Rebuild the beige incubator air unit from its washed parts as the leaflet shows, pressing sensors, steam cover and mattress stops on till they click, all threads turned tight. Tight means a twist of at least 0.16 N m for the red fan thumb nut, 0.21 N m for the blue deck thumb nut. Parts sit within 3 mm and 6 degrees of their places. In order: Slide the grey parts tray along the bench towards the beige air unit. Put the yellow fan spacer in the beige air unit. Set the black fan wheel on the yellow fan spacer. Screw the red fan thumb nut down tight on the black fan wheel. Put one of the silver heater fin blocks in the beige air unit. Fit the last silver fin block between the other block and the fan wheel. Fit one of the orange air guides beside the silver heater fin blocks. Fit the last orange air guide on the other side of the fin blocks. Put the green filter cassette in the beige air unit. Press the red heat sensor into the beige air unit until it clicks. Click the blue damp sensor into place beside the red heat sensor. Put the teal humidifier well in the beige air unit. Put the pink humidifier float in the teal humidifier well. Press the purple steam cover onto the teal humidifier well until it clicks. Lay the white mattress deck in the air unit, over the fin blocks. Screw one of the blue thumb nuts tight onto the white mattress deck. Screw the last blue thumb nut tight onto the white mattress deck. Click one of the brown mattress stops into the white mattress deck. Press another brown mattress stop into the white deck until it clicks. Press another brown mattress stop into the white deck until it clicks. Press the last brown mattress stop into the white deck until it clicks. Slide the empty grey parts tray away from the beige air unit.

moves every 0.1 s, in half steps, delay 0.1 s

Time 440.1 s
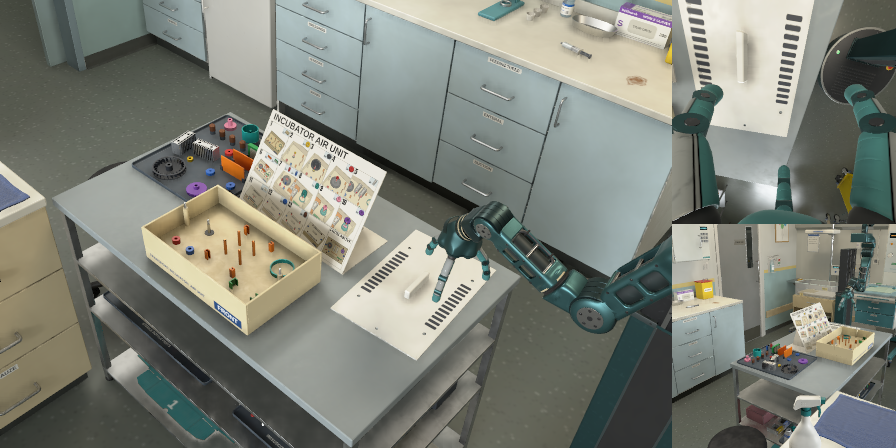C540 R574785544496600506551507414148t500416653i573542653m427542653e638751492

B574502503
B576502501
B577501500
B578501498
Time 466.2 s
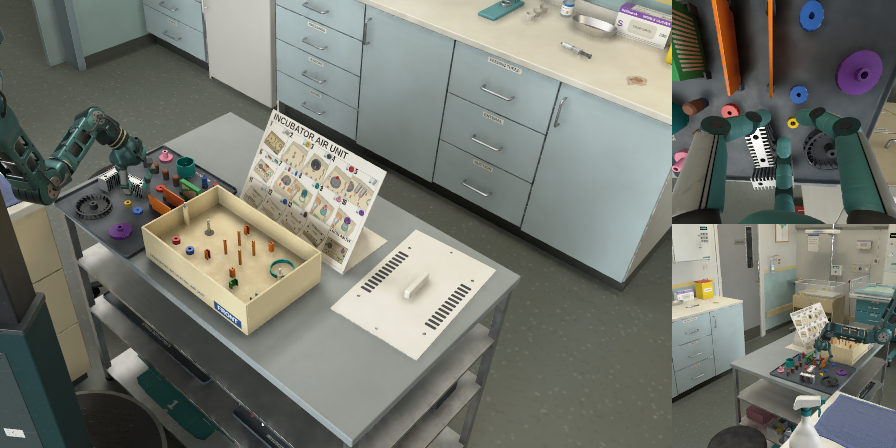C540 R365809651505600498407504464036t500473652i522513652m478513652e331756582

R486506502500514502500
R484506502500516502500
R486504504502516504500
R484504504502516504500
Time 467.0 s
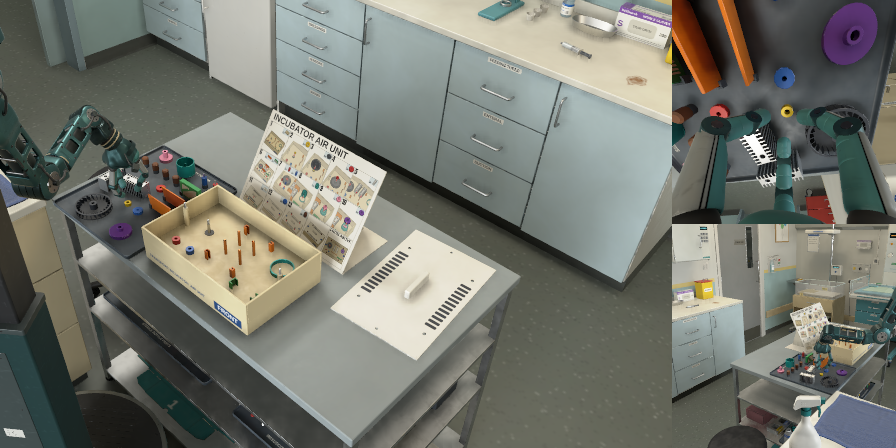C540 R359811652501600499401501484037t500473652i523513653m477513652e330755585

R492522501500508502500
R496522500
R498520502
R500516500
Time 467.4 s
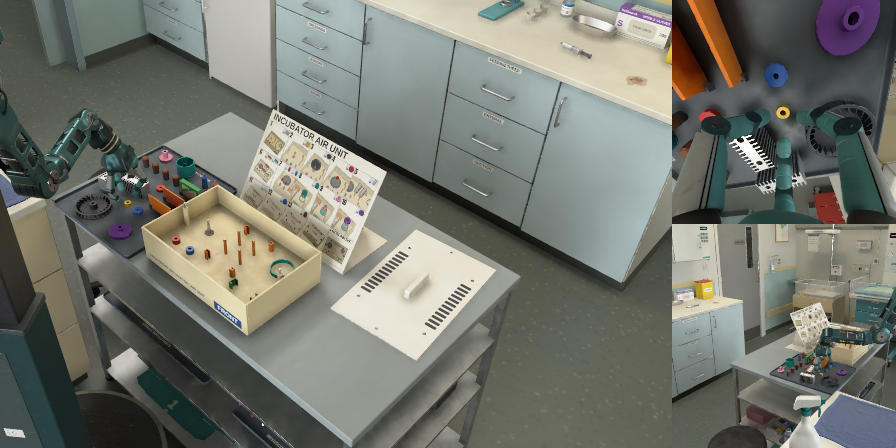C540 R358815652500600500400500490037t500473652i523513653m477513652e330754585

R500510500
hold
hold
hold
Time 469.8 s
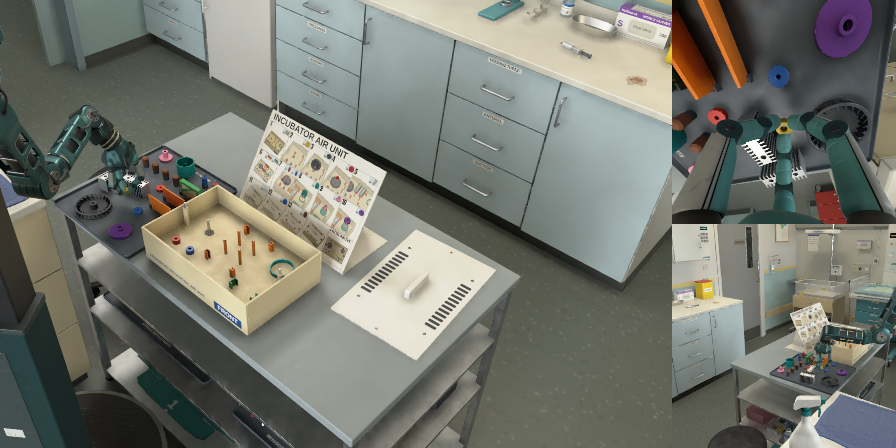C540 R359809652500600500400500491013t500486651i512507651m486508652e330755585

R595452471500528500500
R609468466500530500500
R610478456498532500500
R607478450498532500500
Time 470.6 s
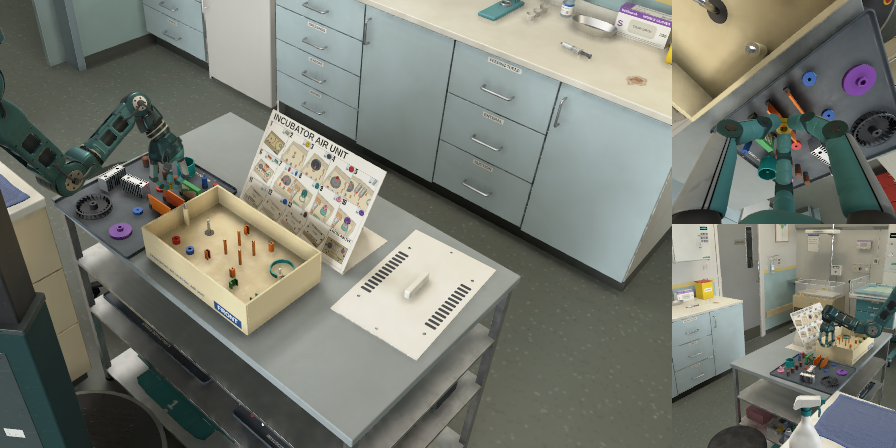C540 R398793635500600501405500531013t500486651i512507651m486508652e346751586

R588480424500530500500
R584484420500530498500
R570506426500526498500
R557530437500522498500
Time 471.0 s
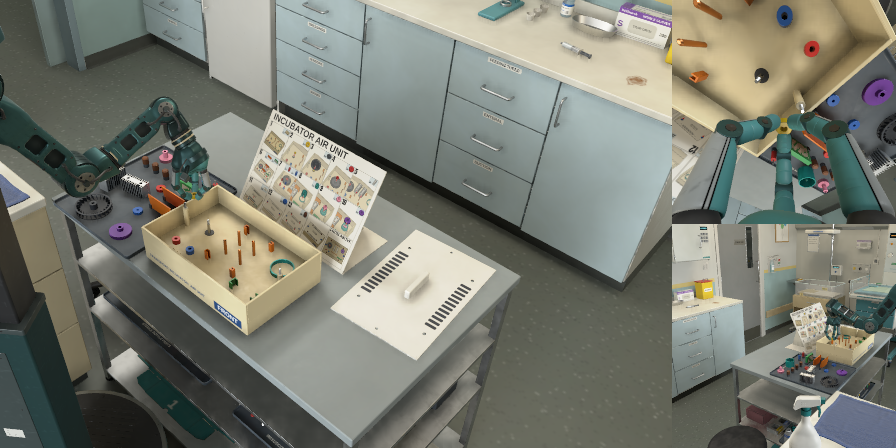C540 R416790619500600501414499551013t500486651i512507651m486508652e355749584

R534546462498514500500
R514544484
R502530498i482491489
hold
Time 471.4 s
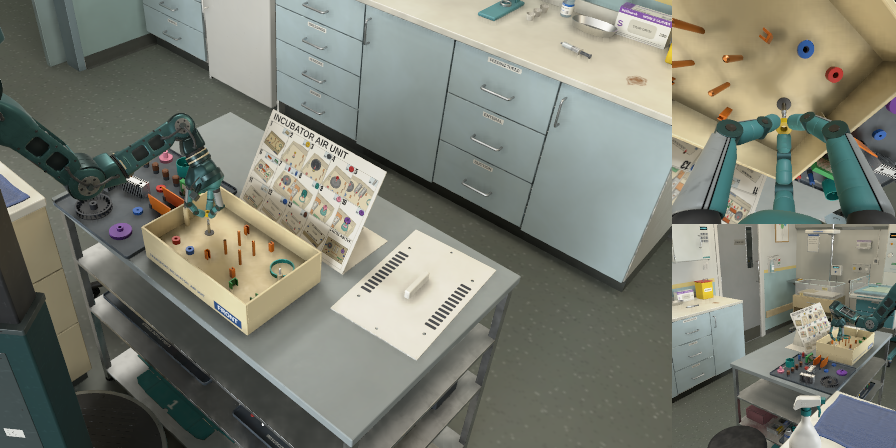C540 R424797610499600500420499560013t500486651i512507651m486508652e359749581

Ri482491489
Ri482491489m520488487
Ri482491489
Ri482491489
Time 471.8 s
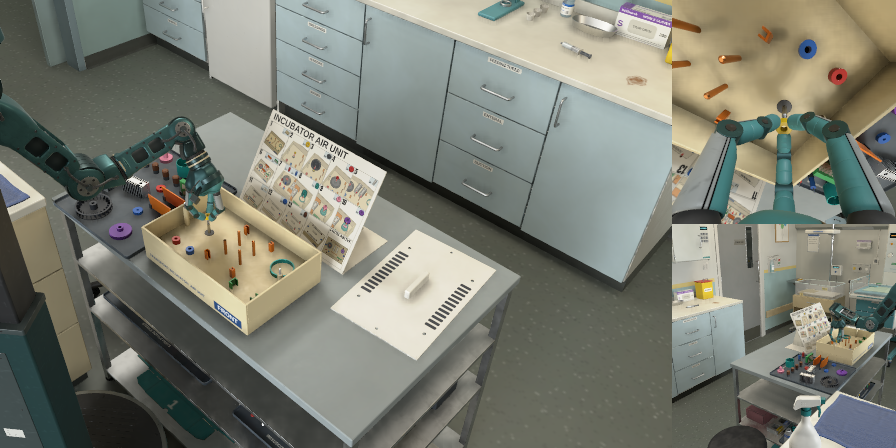C540 R424799610500600500420500559013t500486651i512507651m486508652e358749581

Ri482491489
Ri482491489
Ri482492489
Ri482492489
Ri482492489
R500504500502500498500i482492489
R498508500i482492489
R498514498i482492489
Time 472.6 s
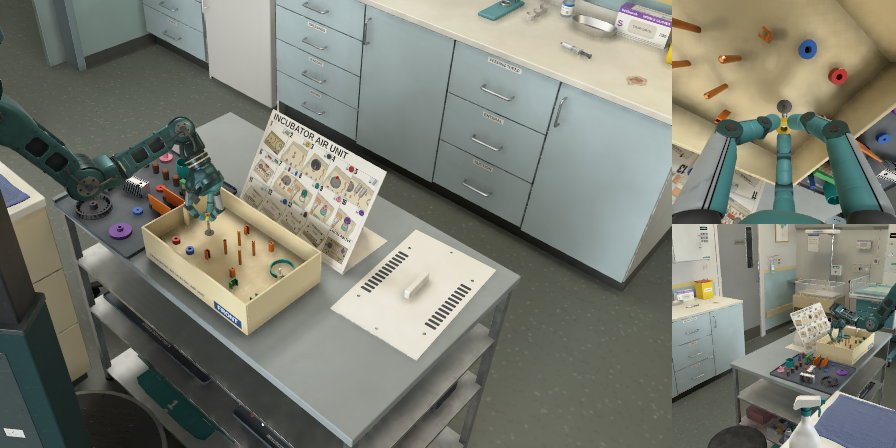C540 R424799610501600500420500559013t500486651i512507651m486508652e358750580

R498522500i482492489
R500534500i482492489
R500542500i482492489
R500544500i482492489
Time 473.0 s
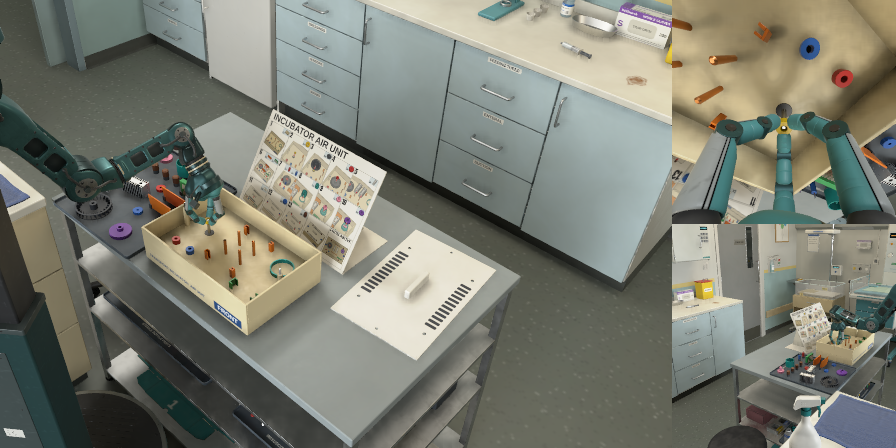C540 R424803610501600500420500559013t500486651i512507651m486508652e357750580

R500540500i482492490
R500526500i482492490
Ri482492490
Ri482492489
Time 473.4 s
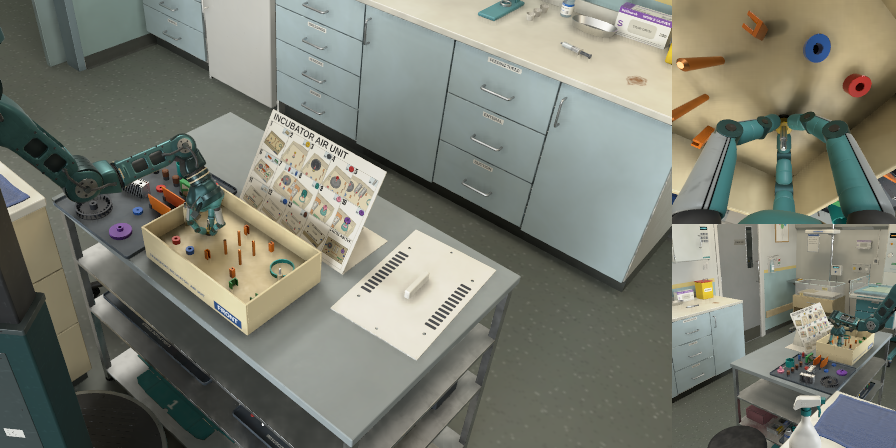C540 R424811610501600500420500559013t500486651i512507651m486508652e357750580

Ri481492489
Rt500510495i486494492m515491491
Rt500503499i495498498m505497498
R500500502t500499500i501500500m499500500
Rt500499500
R500500500t500498500i501501500m499501500
Rt500498500i502501500m498501500
R500496500t500494500i506503500m495503500
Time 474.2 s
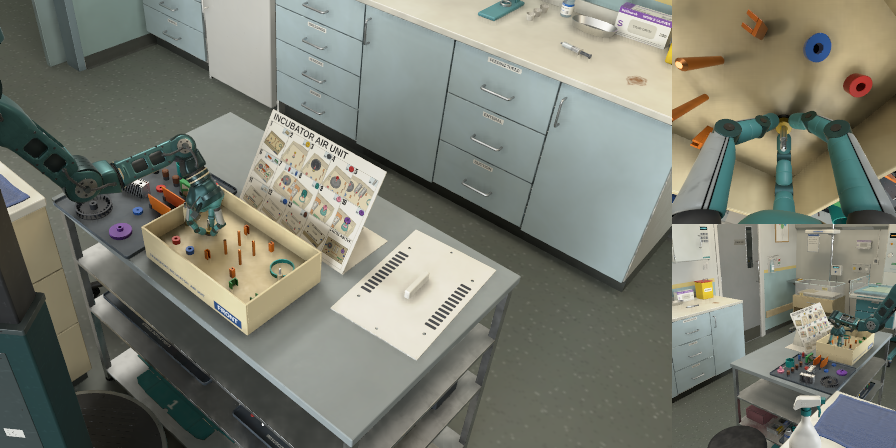C540 R424811610501600500420500559017t500484652i514508652m484509652e357750580

R500482500t500490500i510506500m491505500
R500466500m493504500
R500456500m496502500
R500452500
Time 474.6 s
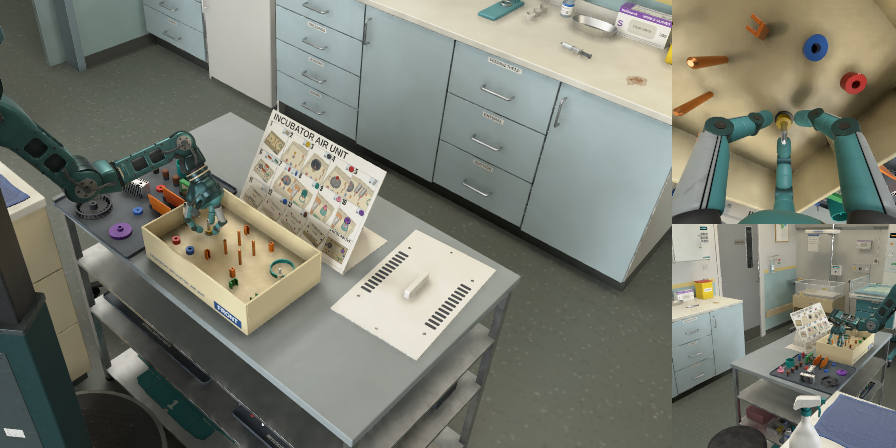C540 R424808610501600501420500559034t500475652i522512652m477513652e357750580

R500446500
R498440502t500499500
R485430514500498500500
R469432530500494500500
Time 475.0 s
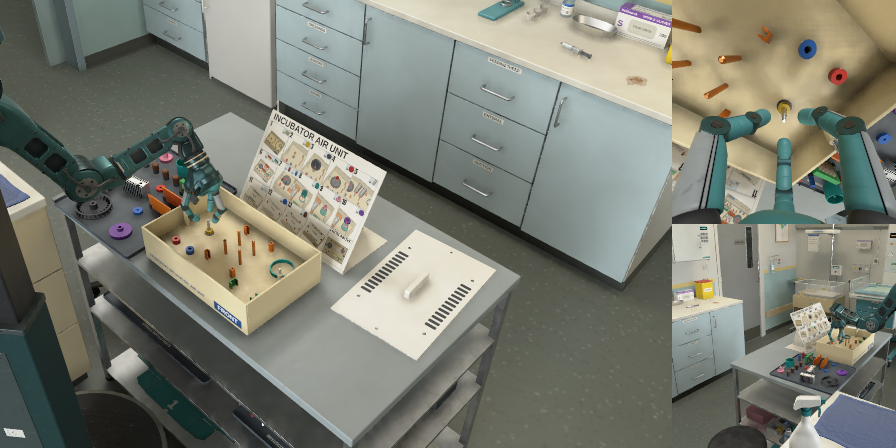C540 R424797610501600501420500559038t500473652i524514652m476514652e358750580

R443464551498490502500
R425504565498486502500
R411528572500484502500
R409530570500484500500
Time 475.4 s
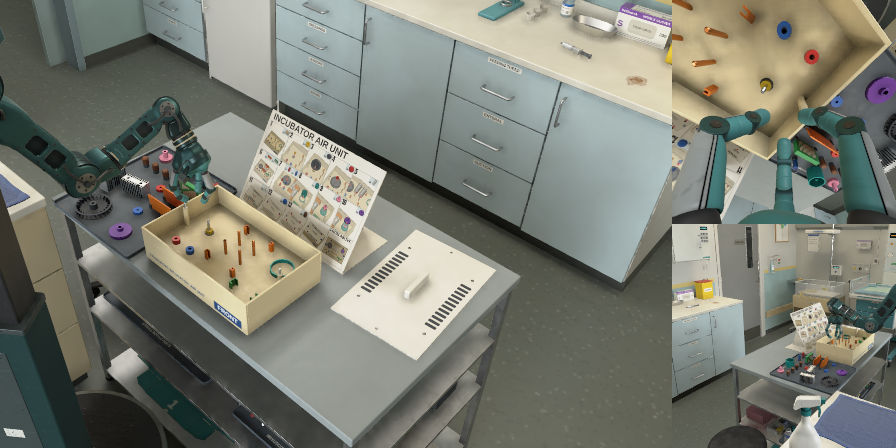C540 R414789620501600500416500554039t500472652i524514652m476514652e354750584

R407530565500484500500
R404530559500482500500
R401530551500482502500
R399530547500484502500
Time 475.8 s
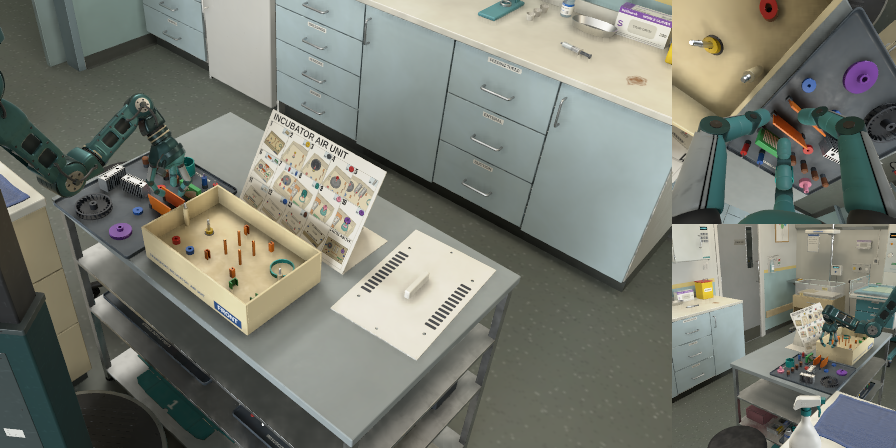C540 R392796635501600500409501542039t500472652i524514652m476514652e342752586

R396532542500484502500
R393532536500482502500
R390532528500482502500
R390530522502482502500
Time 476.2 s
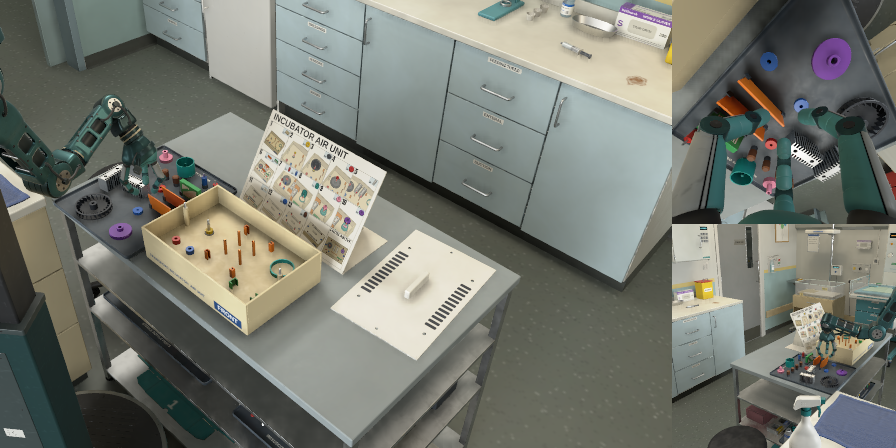C540 R373802642501600500405501533039t500472652i524514652m476514652e336754586

R389532514502482502500
R390532510500482502500
R394532504500482500500
R404530503500484500500
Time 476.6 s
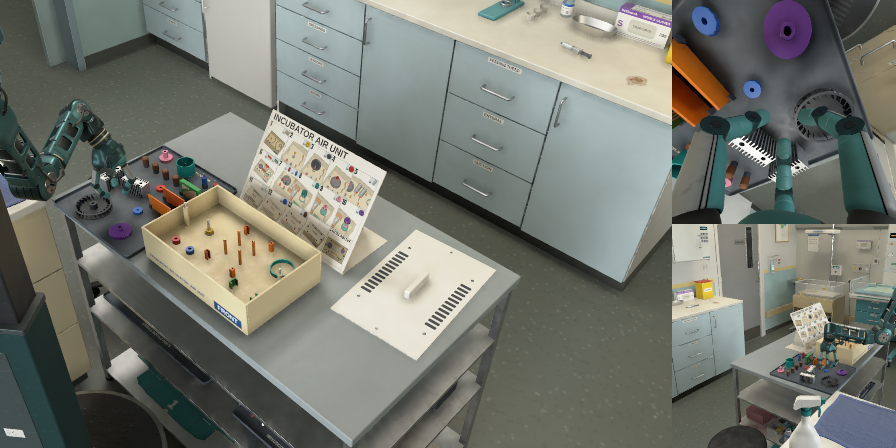C540 R351808646500600500402500520039t500472652i524514652m476514652e328755584

R432532500500488502500
R462532500
R486522500500498502500
hold
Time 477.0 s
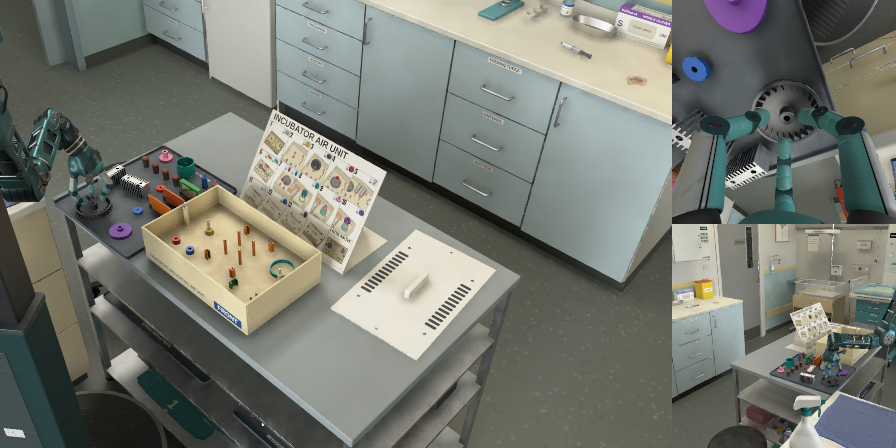C540 R335815646500600500401500512039t500472652i524514652m476514652e323756582

hold
hold
hold
hold
hold
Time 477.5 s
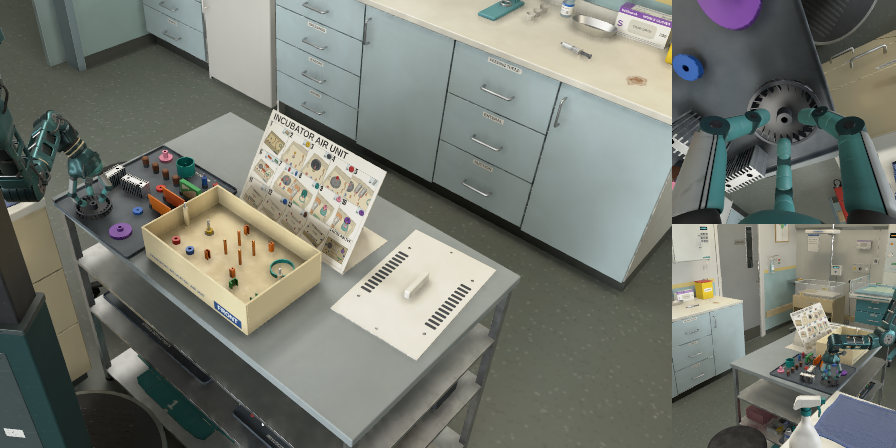C540 R335816646500600500401500512039t500472652i524514652m476514652e323756582

R500516498t500504500i497498500m504498500
R500530498
R500530498
R500518500t500504500i497498500m504498500
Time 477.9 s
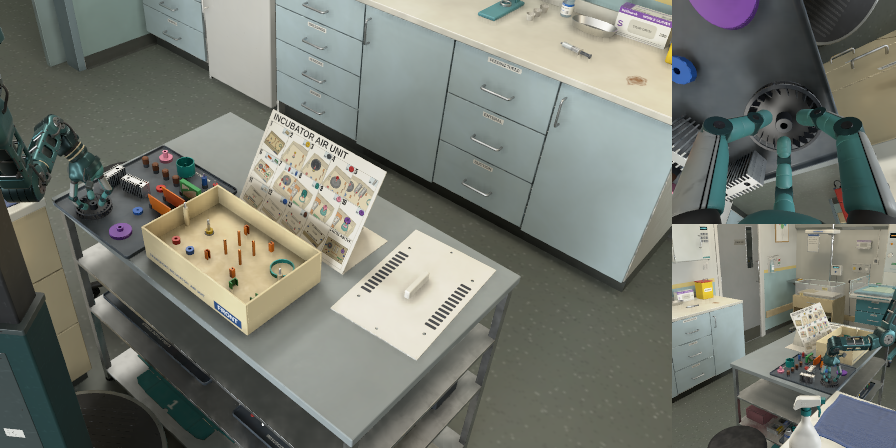C540 R335820646500600500401500512032t500476652i522512652m479512652e323756582

Rt500504500i497498500m504498500
R500502500t500504500i497498500
Rt500504500i497498500m504498500
Rt500504500i497498500m504498500
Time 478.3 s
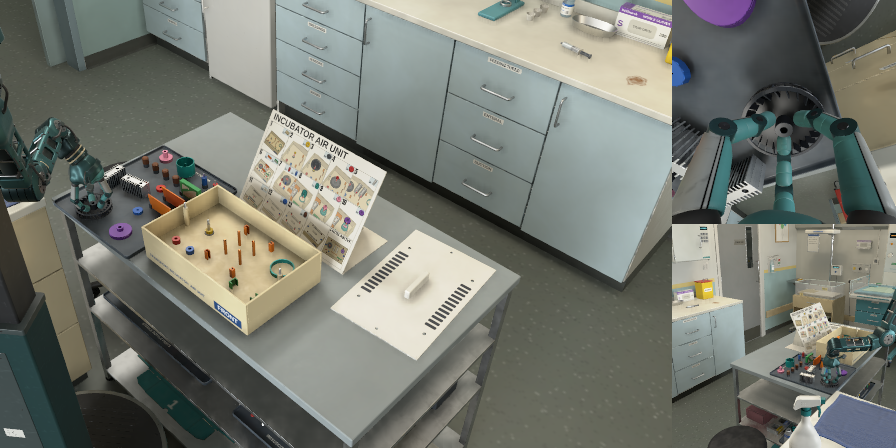C540 R335821646500600500401500512024t500480652i519511652m483510652e323756582

Rt500504500i497498500m504498500
Rt500504500i497498500m504498500
Rt500499500i496498500m499500500
R500496500t500503499i496498499m505497498
R500478500t500511494i487492492m515491491
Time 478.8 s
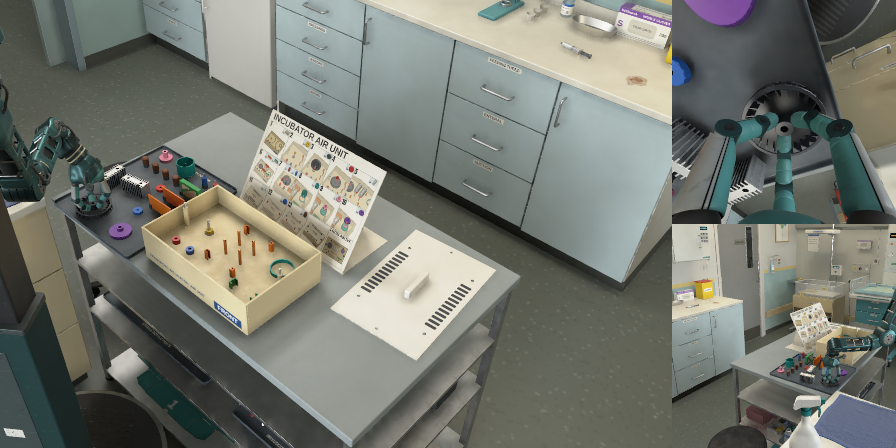C540 R335821646500600500401500512019t500483653i516509653m485509653e323756582

R502456500502500500500t500519490i479488486m524486484
R512430499506504499500t500515492i483490489m519489488
R528414499508508499500t500515493i483490490m520488488
R560424499510518497500t500517491i481489487m523487485
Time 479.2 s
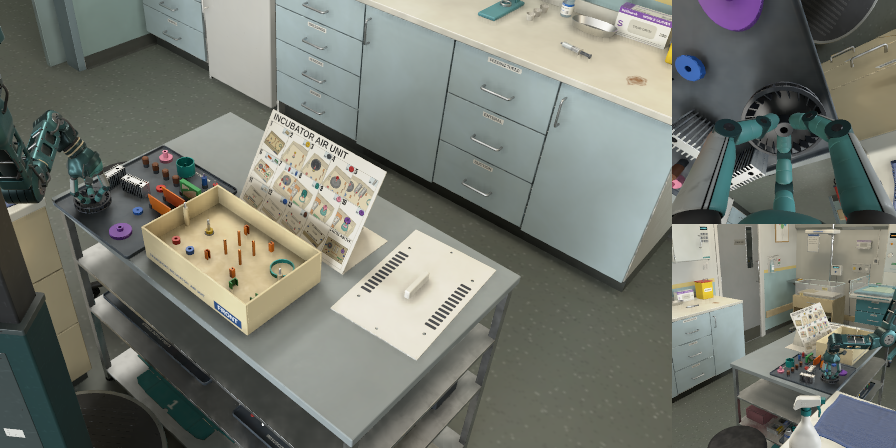C540 R336813646500600502401500512015t500485651i514508651m486508652e323756581

R591448500510526497500t500519490i478488486m525485483
R608464498508532497500t500519489i477487484m526485481
R612466494506532499500i477487485
R611468488502532500500m526484482
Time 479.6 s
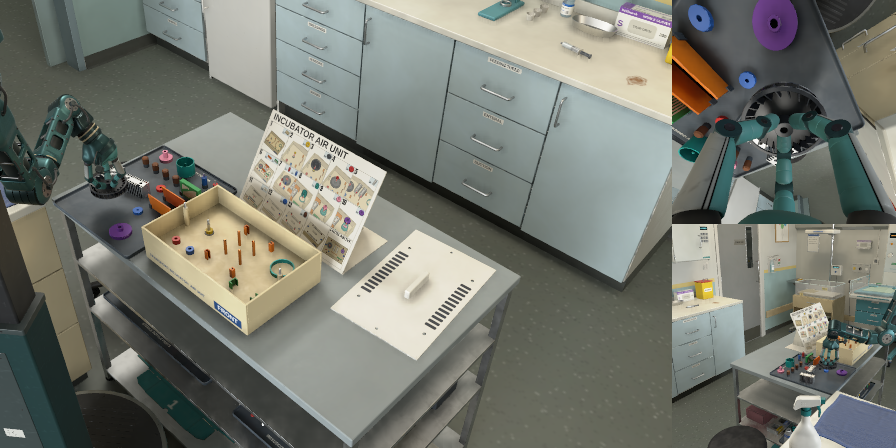C540 R352800646502600509404500528015t500485651i514508651m486508652e328756581

R608470480502532498500
R608470474500532498500
R605470466500532498500
R604468460500532498500
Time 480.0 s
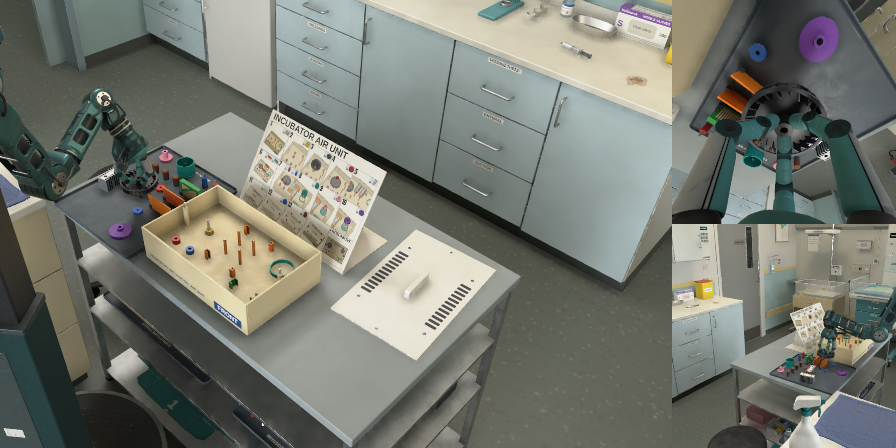C540 R375794642505599509413499549015t500485651i514508651m486508652e336754585

R602470454500530498500t500516491i480489487m523486484
R599472449498530500500t500513494i485492491m519488488
R597472445498530500500i485492491m519488488
R594470439498530502500i484492491m519488488
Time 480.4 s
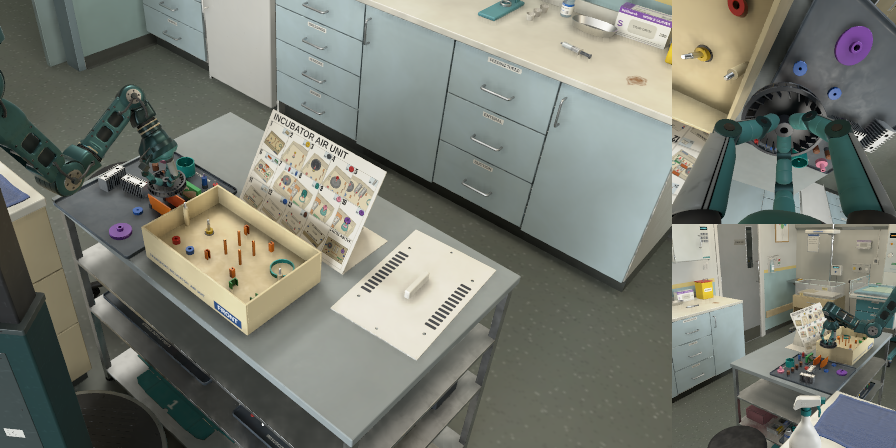C540 R398787631506600507428499569015t500485652i514508651m486508652e348750587

R589472434496528502500t500515492i483491490m520487487
R589482430494528505500t500514493i484492491m519488488
R583498428495528507500i484492491m519488488
R562532445495522507500i483491490m520487487
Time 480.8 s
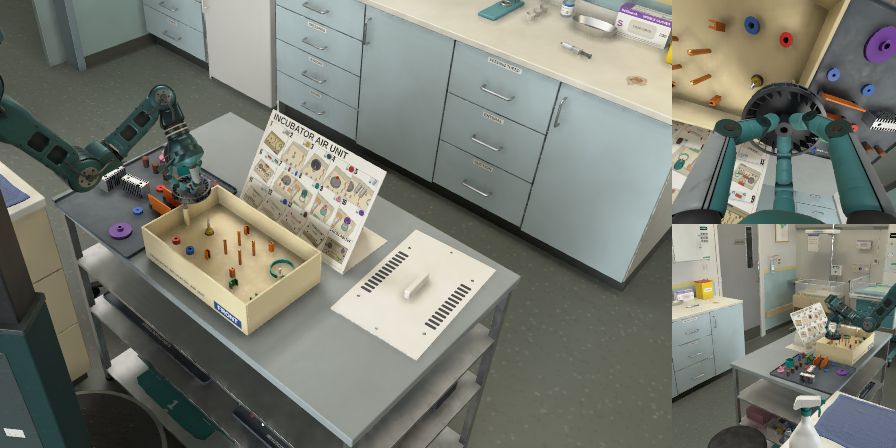C540 R415783619505600504441499581015t500485652i514508651m486508652e357747587

R540564465495514507500t500517491i481490488m522486485
R518570484494506505500t500519490i478488486m525484483
R506552495t500520489i477488485m526484481
R498528502i477488485m526484481
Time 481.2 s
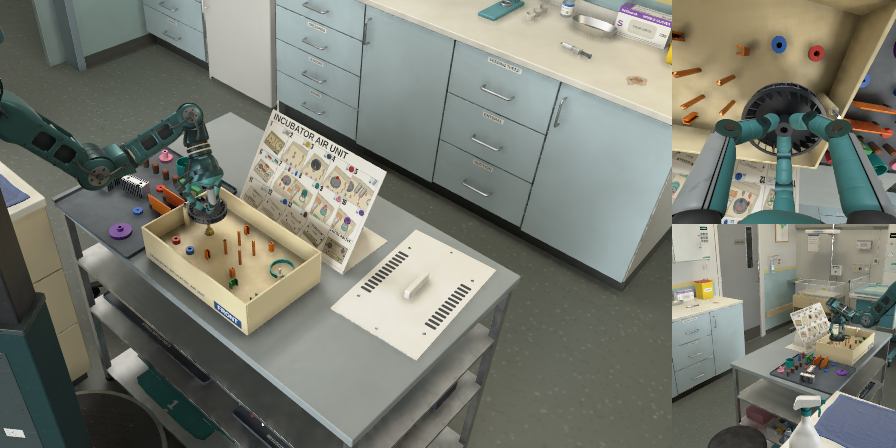C540 R424793610500600501451500587015t500485652i514508651m486508652e364745585

Rt500517491i480490488m523485484
R498500500500500500500t499513493i485492491m519487488
Ri484492491m519487488
Ri484492491m519487488
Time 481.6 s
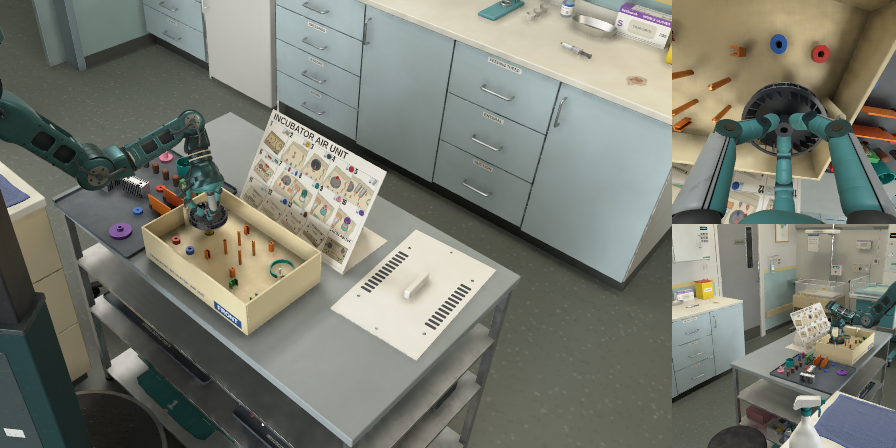C540 R424797611500600500451500587015t500485652i514508651m486508652e364745585

Ri484492491m519487488
Ri484492491m519487488
Rt499513493i484492491m519487488
Rt499513493i484492491m519487487
Rt499513493i484493491m519487487
Ri484493492m519487488
R498502500500500496500i484493492m519487488
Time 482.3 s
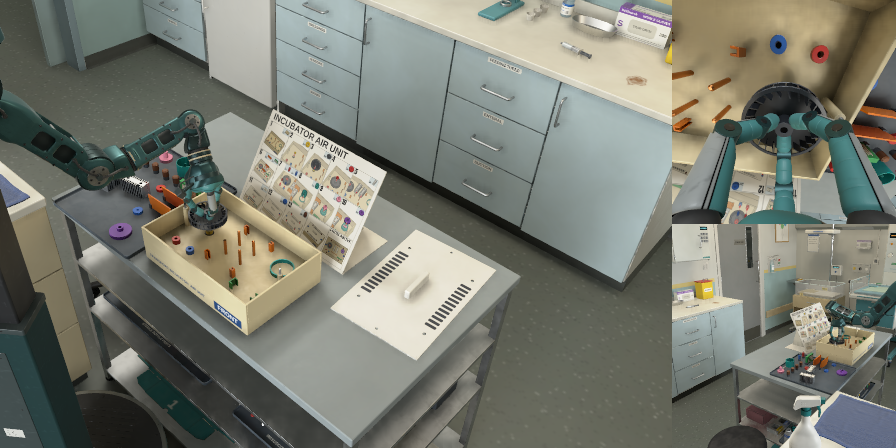C540 R424797611500600500451500587015t500485652i514508651m486508652e364745585

R498506500499500494500i484493492m519487488
R498512498499500494500t499513493i484492491m519487488
R500518498i484492491m519487488
R500526500i484493491m519487488
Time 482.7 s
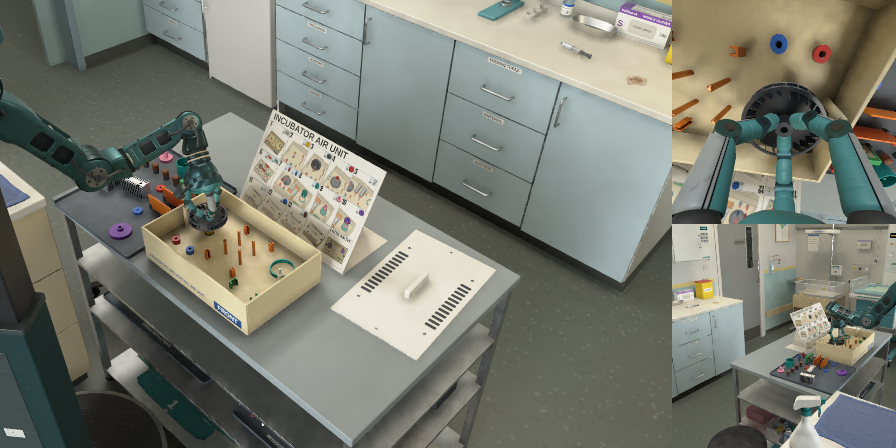C540 R424798611503600500451502587015t500485652i514508651m486508652e362746585

R500532500t499513494i484493491m519487488
R500534500t499513494i484493491m519487488
R500532500t499513493i484493491m519487487
R500520500t499514493i484493491m518487488
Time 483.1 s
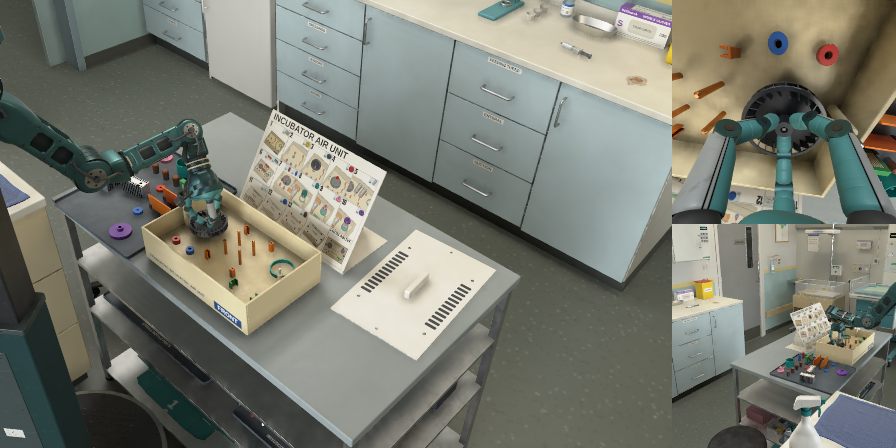C540 R424804610503600499451502587015t500485652i514508651m486508652e362746585

Rt499514493i484493491m518487488
Rt499513493i484493491m518486487
Rt499513493i484493491m519486487
Rt499513493i484493491m518486487
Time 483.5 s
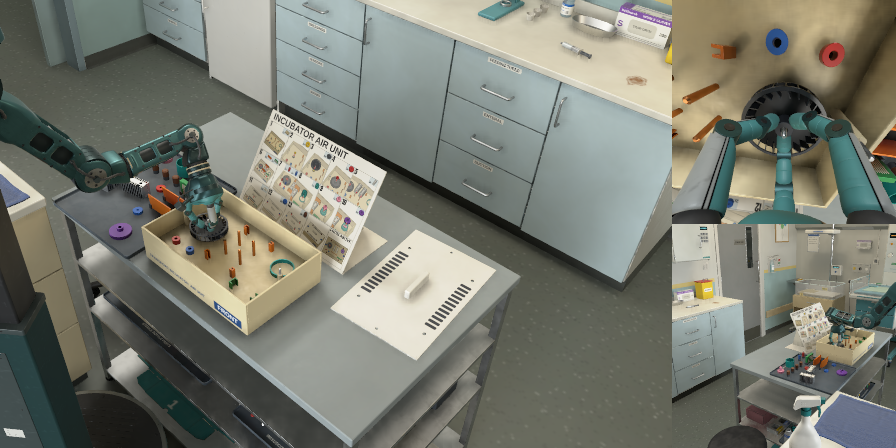C540 R424807610503600500451502587015t500485652i514508651m486508652e362746585

Rt499513493i484493491m518486487
Rt499510495i488495494m514489491
Rt500503498i496498498m505496497
R500498500t500499500i501500500m499500500
Rt500499500
Rt500498500i501501500m499501500
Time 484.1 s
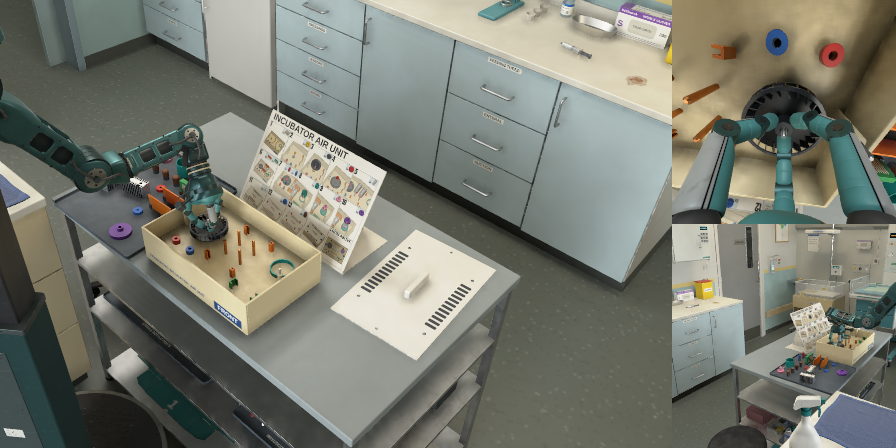C540 R424807610503600500451502587018t500483652i515509652m484509652e362746585

Rt500498500i502501500m499501500
R500496500t500494500i505503500m495503500
R500482500t500489500i510506500m490506499
R498466500t500489501i509505501m491505500
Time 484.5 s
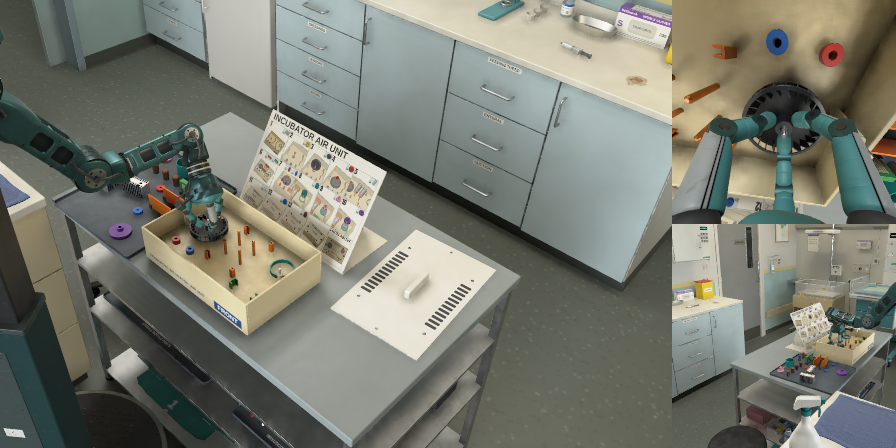C540 R424806610503600500451502587026t500479652i518510652m482511652e362746585

R498452500
R498440500
R500420502500498500500t500499500i502501500
R497410508500496500500
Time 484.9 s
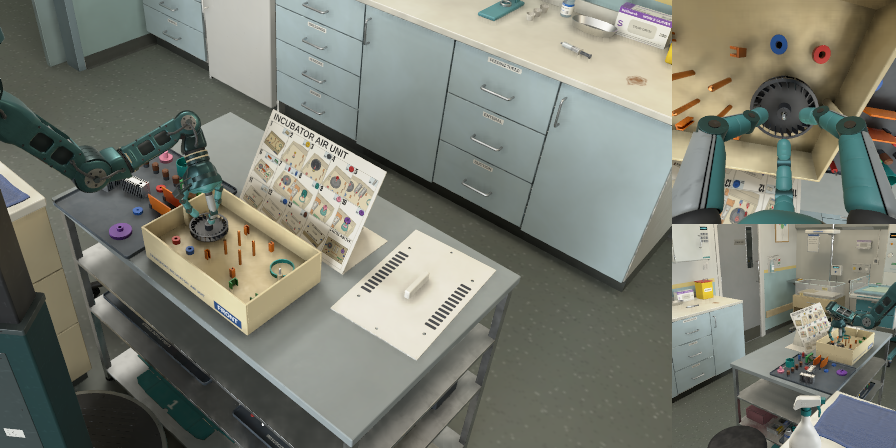C540 R424795611504600500451502587043t500470653i526515653m474515652e362746585

R487428532500484502500
R476462555500470502500
R468498570498462502500
R464518574498460500500
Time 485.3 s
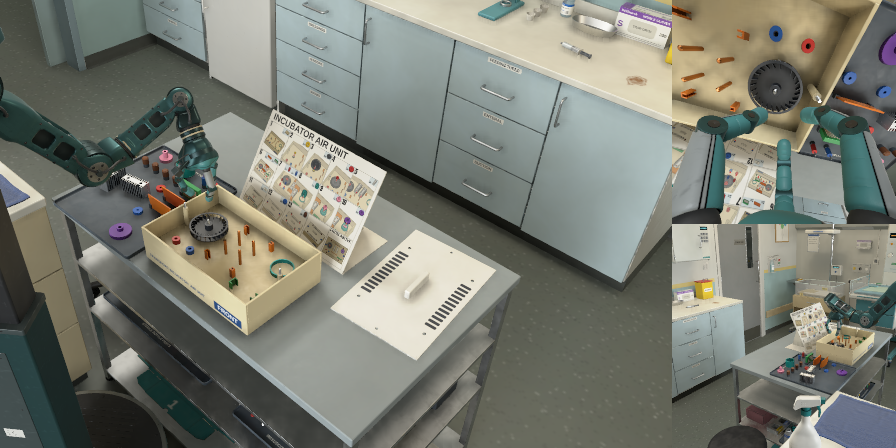C540 R421783618503600501439501579044t500469653i527515652m474515652e362744588

R462528575500460500500
R460530573500460502500
R457532569500460502500
R455530569500460500500
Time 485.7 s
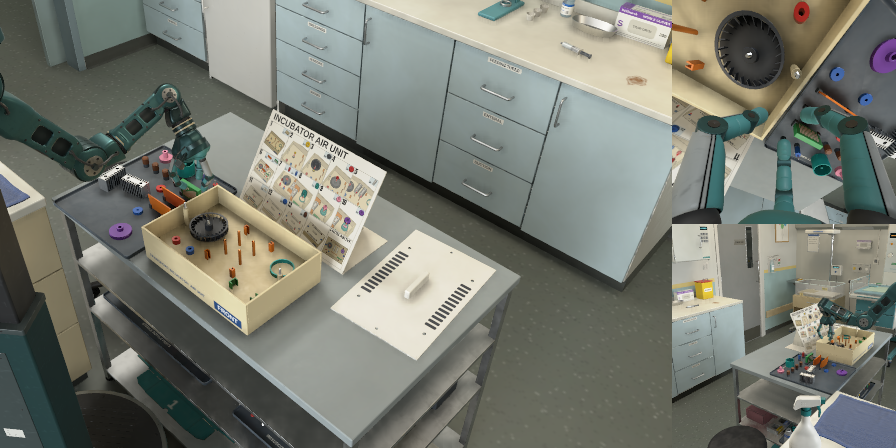C540 R413789633502600500419502559044t500469653i527515652m474515652e357744593

R451530568500460500500
R447530568500460502500
R445530566500460502500
R445530564502460502500
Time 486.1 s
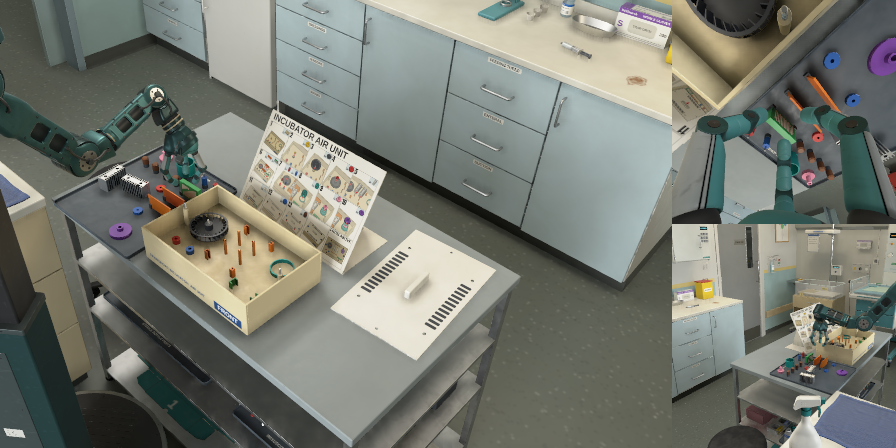C540 R403795647501600500406501534044t500469653i527515652m474515652e352744597

R442528561502460500500
R438530559500460500500
R436530557500460502500
R436534557500460502500
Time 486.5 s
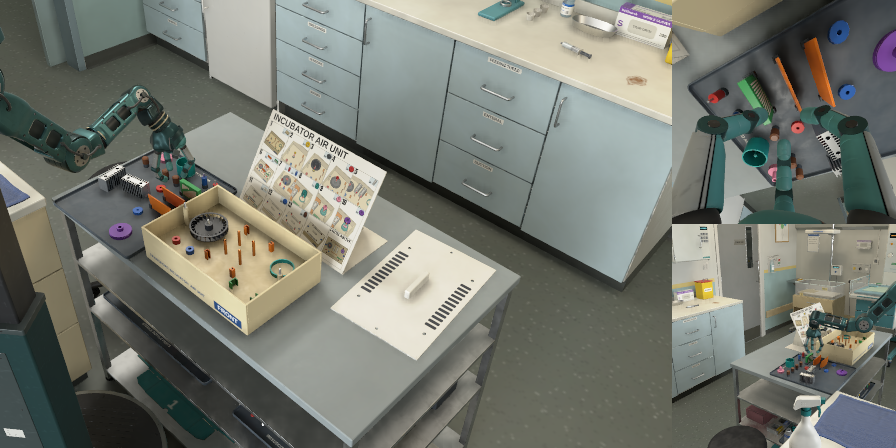C540 R390801660501600500400501505044t500469653i527515652m474515652e346744600

R443550549500466502500
R454568537500472500500
R472566521502484500500
R489550509502494500500
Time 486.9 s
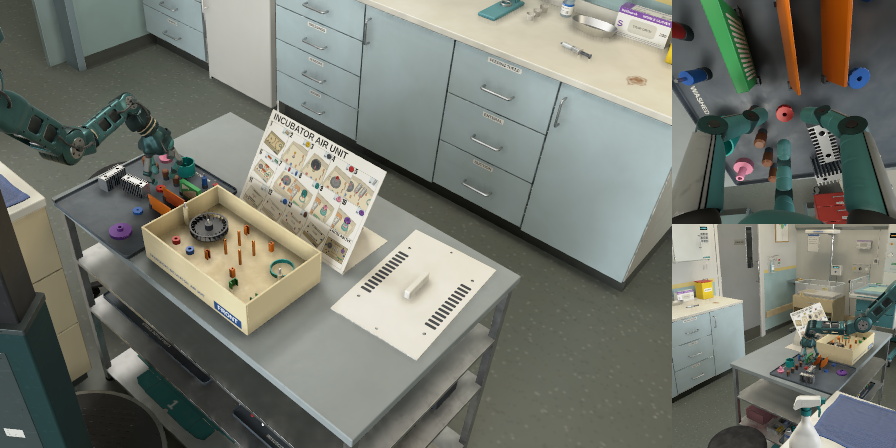C540 R379812669500600499402500482044t500469653i527515652m474515652e342742604

R498528502
hold
hold
hold
hold
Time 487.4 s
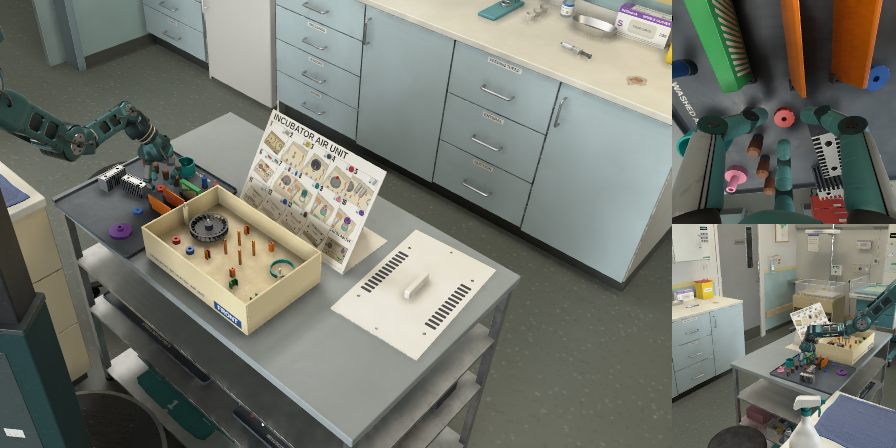C540 R379817670500600500402500482044t500469653i527515652m474515652e342741606

hold
hold
R502516498500498500500t500505500i496498500m504498500
R502530498
R502530498t500505500i496498500m504498500
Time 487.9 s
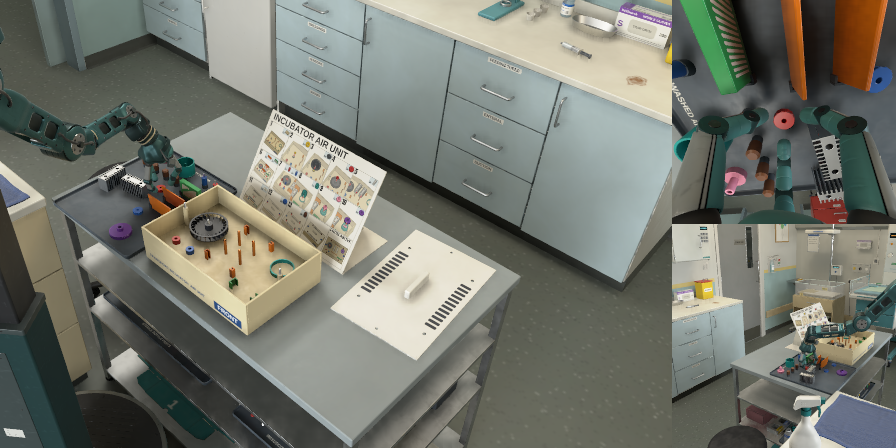C540 R379820669500600500402500481041t500472653i525515652m475514652e342741606

R500518502t500505500i496498500m504498500
Rt500505500i496498500m504498500
R500502500t500505500i496498500m504498500
Rt500505500i496498500m504498500
